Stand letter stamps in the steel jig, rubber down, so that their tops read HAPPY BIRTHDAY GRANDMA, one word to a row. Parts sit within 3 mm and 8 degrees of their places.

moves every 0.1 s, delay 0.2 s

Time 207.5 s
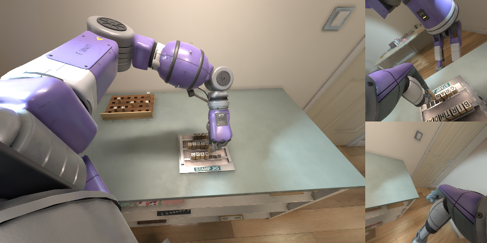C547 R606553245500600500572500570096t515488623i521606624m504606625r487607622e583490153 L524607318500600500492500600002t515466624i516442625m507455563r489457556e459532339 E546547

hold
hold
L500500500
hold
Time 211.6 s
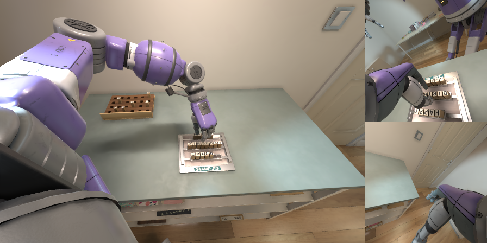C547 R606553245500600500572500570096t515488623i521606624m504606625r487607622e583490153 L512608334500600500444500583010t515471624i515435625m506457574r490460566e440532337 E546547

L467501542500460500500e460499480
L467500543500460500500
L467500543501460500500
L467500542501460500500
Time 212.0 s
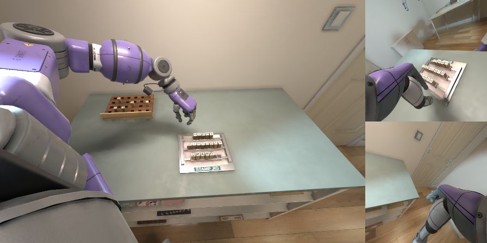C547 R606553245500600500572500570096t515488623i521606624m504606625r487607622e583490153 L496608355500600499404500529010t515471624i515435625m506456574r490460566e418532327 E546547

L466500542501460500500
L466500542500460500500
L467500542500460500500
L468500542500460500500
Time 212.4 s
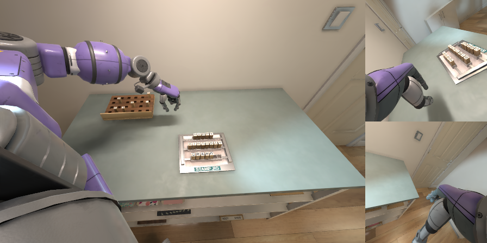C547 R606553245500600500572500570096t515488623i521606624m504606625r487607622e583490153 L481608373500600500405500469010t515471624i515435625m506456574r490460566e409533320 E546547

L468500542501460501500
L468501541501461501500
L469503541500461500500
L469507541500461500500
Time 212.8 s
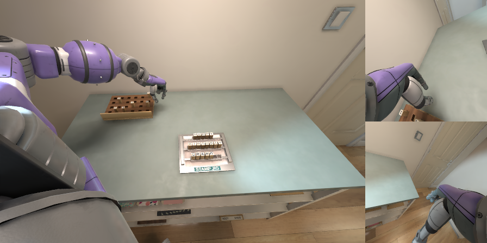C547 R606553245500600500572500570096t515488623i521606624m504606625r487607622e583490153 L466608391500600500439500421010t515471624i515435625m506456574r490460566e408533319 E546547

L470510540501463501500
L475512535501467501500
L481511525500475501500
L487509518500483501500e518500513
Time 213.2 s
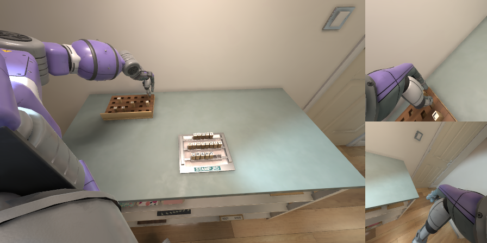C547 R606553245500600500572500570096t515488623i521606624m504606625r487607622e583490153 L454612408501600500489500401010t515471624i515435625m506456574r490460566e414534324 E546547

L493505510501491501500
L498501506501495501500
L499502501
hold
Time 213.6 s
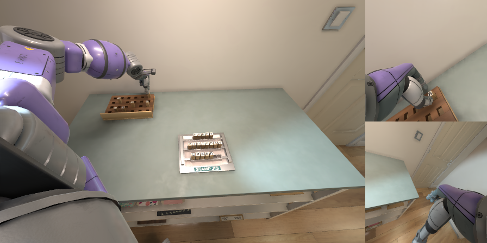C547 R606553245500600500572500570096t515488623i521606624m504606625r487607622e583490153 L450614413501600500507500400010t515471624i515435625m506456574r490460566e420534328 E546547

hold
hold
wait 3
L501506501
L501511501
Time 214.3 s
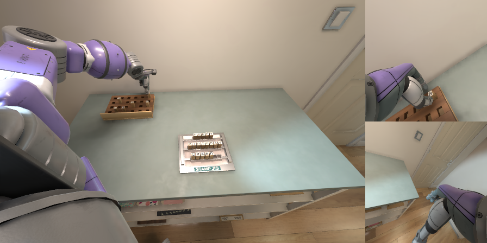C547 R606553245500600500572500570096t515488623i521606624m504606625r487607622e583490153 L450615413500600500507500400010t515471624i515435625m506456574r490460566e420534328 E546547

L501512501
L500509501t500497500i500503500
L500505500t500495500i501505500
Li501505500
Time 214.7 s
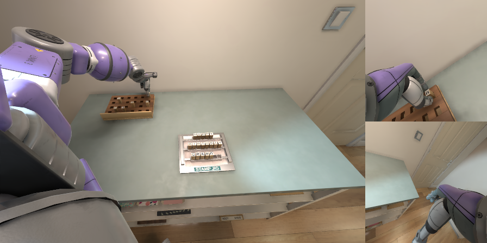C547 R606553245500600500572500570096t515488623i521606624m504606625r487607622e583490153 L450619413500600500507500400010t515471624i515435625m506456574r490460566e422535329 E546547

Lt500496500i501505500
Lt500497499i500504499
Lt501493498i501507498m500500497r500500498
L500499500t501492497i501508497r500500497
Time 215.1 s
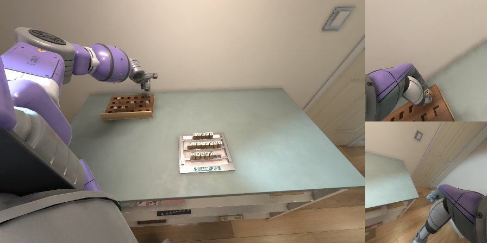C547 R606553245500600500572500570096t515488623i521606624m504606625r487607622e583490153 L450620413500600500507500400003t515467624i516440626m506456574r490460566e422535329 E546547

L500493500t500491497i501508497m500500497
L500484500t500492498m500500497r500500497
L500474500m500500497r500500497
L501470499500501500500t501492498m500500497
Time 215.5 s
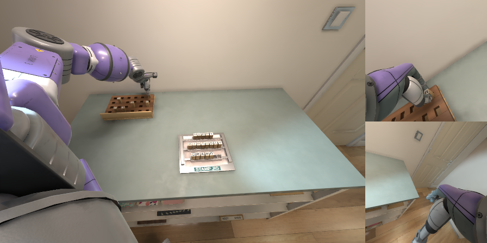C547 R606553245500600500572500570096t515488623i521606624m504606625r487607622e583490153 L450616413500600500507500400002t515466624i516441625m507456571r490460563e421534329 E546547

L506474493500507500500m500500497r500500497
L512481486500514500500
L519488476500522500500m500500497r500499497
L525493469499530500500
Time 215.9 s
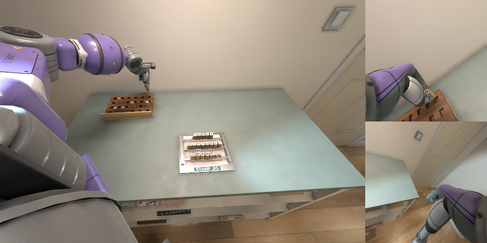C547 R606553245500600500572500570096t515488623i521606624m504606625r487607622e583490153 L453605410500600500497500400002t515466624i516441625m507456567r490459559e415532325 E546547

L530496463499535500500m500500497r500499498
L533499459500538500500
L535500457500540500500m500499498r500499499
L535500458499540499500
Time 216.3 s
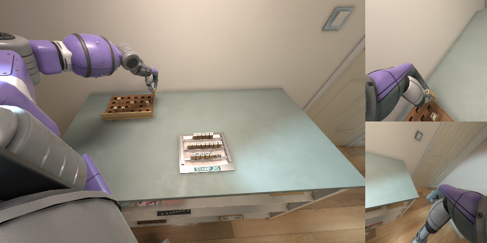C547 R606553245500600500572500570096t515488623i521606624m504606625r487607622e583490153 L465603395499600501448500414002t515466624i516441625m507456564r490458557e407532319 E546547

L536500457499541499500
L535501457499540500500
L535501457499540500500
L535501458499540500500
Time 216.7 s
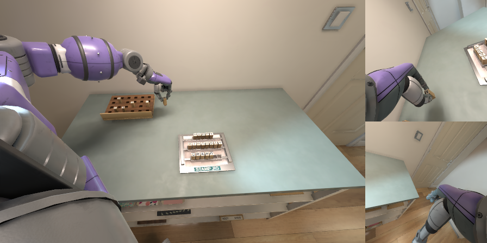C547 R606553245500600500572500570096t515488623i521606624m504606625r487607622e583490153 L478603379500600501412500452003t515466624i516441625m507455563r490458556e407532318 E546547

L536501457499541500500
L536501457498541500500e524497520
L535500457498540500500e529496520
L536499457499540500500e536496522
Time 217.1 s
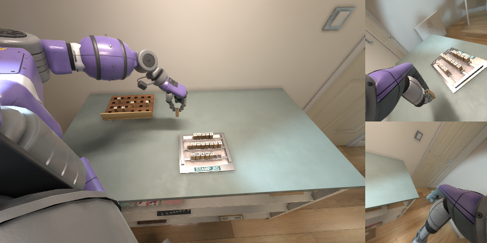C547 R607553245500600500572500570096t515488623i521606624m504606625r487607622e583490154 L495603358500600500402500518003t515466624i516441625m507455563r490458556e415532325 E546547

L534501457500540500500e540498521
L534501458500540500500e545498520
L535502457499540500500e552499519
L534504459499539500500e553501515
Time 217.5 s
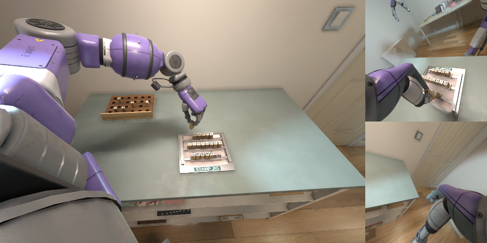C547 R607553245500600500572500570096t515488623i521606624m504606625r487607622e583490154 L509603342500600501424500566003t515466624i516441625m507455563r490458556e427531332 E546547

L532506461500537500500e554502511
L528507466500531500500e552503507
L521506474500524500500
L514504483500516500500
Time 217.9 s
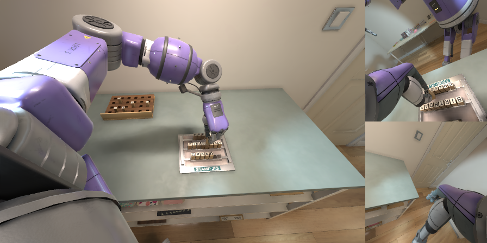C547 R606553245500600500572500570096t515488623i521606624m504606625r487607622e583490153 L524605322500600500477500597003t515466624i516441625m507455563r490458556e455531339 E546547

L508502491499509500500
L503502496499504500500
L501501499
hold
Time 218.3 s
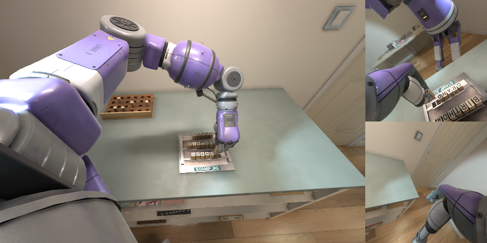C547 R606552245500600500572500570096t515488623i521606624m504606625r487607622e583490153 L529606317500600499494500600003t515466624i516441625m507455563r490458556e463532339 E546547

hold
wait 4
L500502502501499500500
L500506503501498500500
L500510503
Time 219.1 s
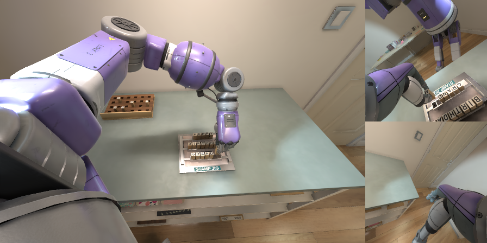C547 R606552245500600500572500570096t515488623i521606624m504606625r487607622e583490153 L529607318500600500493500600003t515466624i516441625m507455563r490458556e463532339 E546547

L500514502
L500515501
L500515500
L500512500
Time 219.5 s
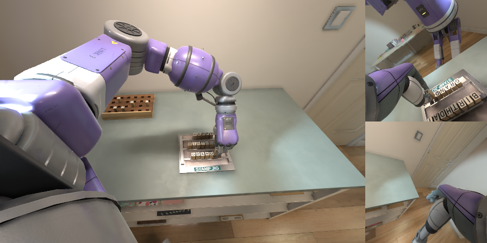C547 R606552245500600500572500570096t515488623i521606624m504606625r487607622e583490153 L529612318500600500492500600003t515466624i516441625m507455563r490458556e464535339 E546547

L500510500e503502499
L500509501e503501499
L500508500
L500507499
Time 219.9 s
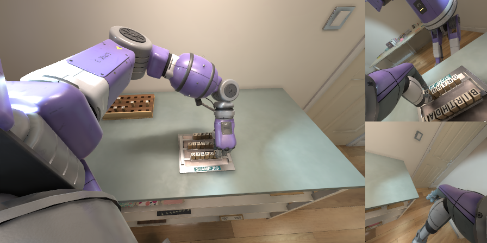C547 R607553245500600500572500570096t515488623i521606624m504606625r487607622e583490153 L529618319500600500492500600003t515466624i516441625m507455563r490458556e466537339 E546547

L500504500
L500502500
hold
hold
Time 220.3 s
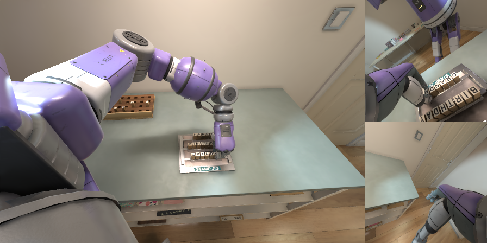C547 R606553245500600500572500570096t515488623i521606624m504606625r487607622e583490154 L529620319500600500492500600003t515466624i516442625m507455563r490458556e466538339 E546547

Lt501496499i500503499
Lt500499500i500500501
Lt500501500i500499500
Lt500502500i500499500
Lt500502500i500498499
Lt500503500i500497500
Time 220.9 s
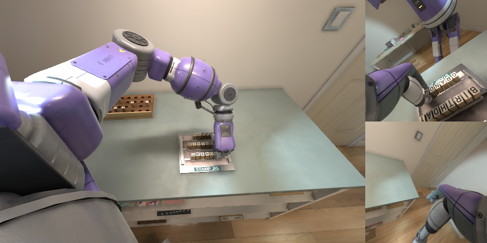C547 R606553245500600500572500570096t515488623i521606624m504606625r487607622e583490153 L529620319500600500492500600004t515467624i516440626m507455563r490458556e466538339 E546547

Lt500502500
Lm500502503r500501504
L500494500t500501500i499499500m500501503r500502506
L500482500i499499500m500501507r500502507
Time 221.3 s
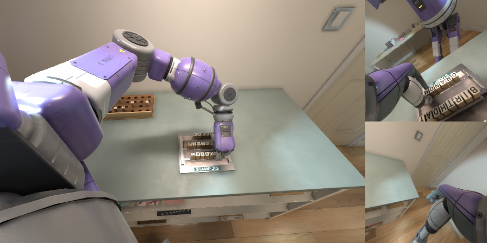C547 R606553245500600500572500570096t515488623i521606624m504606625r487607622e583490153 L529620319500600500492500600009t515470624i516437625m507455563r490458556e466538339 E546547

L496476503500496500500m500500504r500501505
L489480508499490500500i500499500r500500504
L480485516499482500500m499500502e464489500
L472491522500475500500
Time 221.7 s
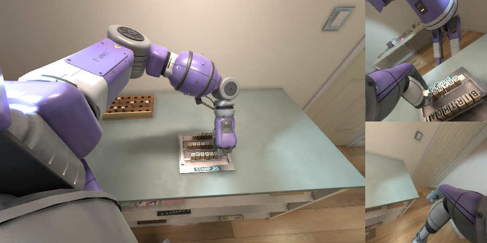C547 R606553245500600500572500570096t515488623i521606624m504606625r487607622e583490154 L527612320500600500487500599009t515471624i515436625m507456569r490460564e460535339 E546547

L465495527500468500500m500500502
L460497530500463500500m500500502
L458498532500461500500m500500502
L458500532500461500500m500500502
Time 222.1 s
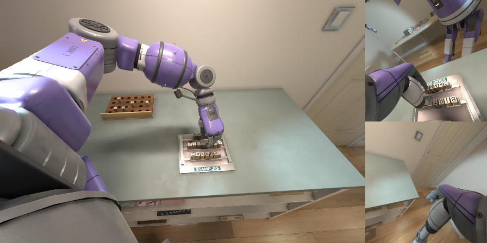C547 R606553245500600500572500570096t515488623i521606624m504606625r487607622e583490153 L514609330500600500448500586010t515471624i515435625m506457571r490460566e436533335 E546547

L458501533500461500500m500500502
L457500533500460500500
L457500533500460500500
L457500533500461500500e466502469
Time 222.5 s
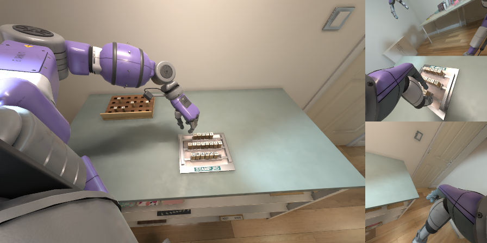C547 R606553245500600500572500570096t515488623i521606624m504606625r487607622e583490153 L498609342500600500413500548009t515471624i515435625m506457573r490460566e418533327 E546547

L458500532500461500500e472503471
L457500533500460501500e475502472
L458500532501461501500e481499477
L457501533501460500500e486499481
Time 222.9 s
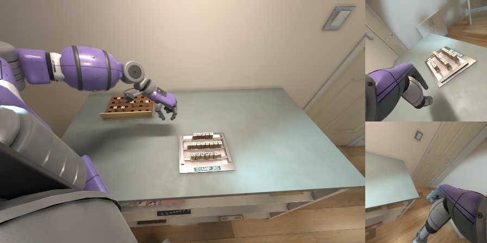C547 R606552245500600500572500570096t515488623i521606624m504606625r487607622e583490153 L477608358500600499401500483009t515471624i515435625m506457574r490460566e400533311 E546547

L458500533500460500500
L458500532500461501500
L459501532501461501500
L457505533501460500500e499504500
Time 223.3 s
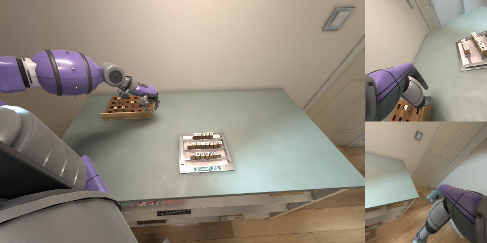C547 R606553245500600500572500570096t515488623i521606624m504606625r487607622e583490153 L461608371500600499424500435009t515471624i515435625m506457574r490460566e396533305 E546547

L459508533500461500500e502505504
L463511530500465501500e507504511
L470511525500471501500e509503513
Re499498501 L479509518501479501500e508503511
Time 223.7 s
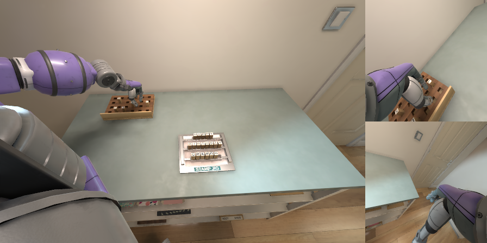C547 R606553245500600500572500570096t515488623i521606624m504606625r487607622e583490153 L441611386501600500478500402009t515471624i515435625m506457574r490460566e396533306 E546547

L487506511501487501500
L494504505500494501500
L497503502500497501500
hold
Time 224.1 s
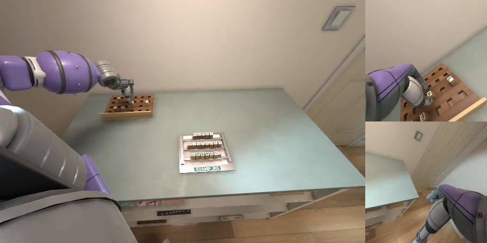C547 R606552245500600500572500570096t515488623i521606624m504606625r487607622e582490153 L433614392501600500504500400009t515471624i515435625m506457574r490460566e398534309 E546547

hold
hold
hold
hold
hold
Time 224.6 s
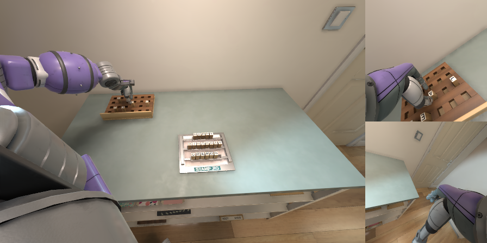C547 R606552245500600500572500570096t515488623i521606624m504606625r487607622e582490153 L432614393500600500507500400009t515471624i515435625m506457574r490460566e399534309 E546547

hold
L501506501
L502511501
L501512501
L501509500t500497500i500503500
L500505500t500495500i500505500
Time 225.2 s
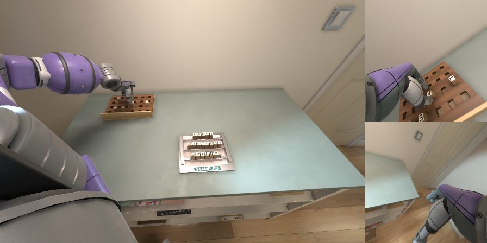C547 R606552245500600500572500570096t515488623i521606624m504606625r487607622e582490153 L432617393500600500507500400009t515471624i515435625m506457574r490460566e400534311 E546547

L499502500
Lt500496500i500505500
Lt501496499i501504499
Lt501492497i501508497m500500497r500500497
